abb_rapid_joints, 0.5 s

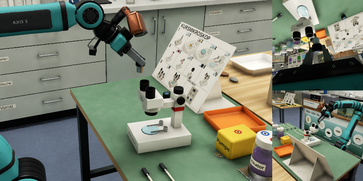R joints 30 -35 123 -7 46 10, 404 -218 286, 58 -43 -69, 60 80 1, 29. Camera -392 -940 685, 66 61 -43, 69 -73 1
MoveAbsJ [29.7,-34.6,122.5,-7.0,46.1,10.2], vmax, fine, tool0;
g_MoveTo 28.9;

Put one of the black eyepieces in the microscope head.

MoveAbsJ [34.8,-33.9,124.0,-2.0,43.4,3.0], vmax, fine, tool0;
g_MoveTo 0.0;
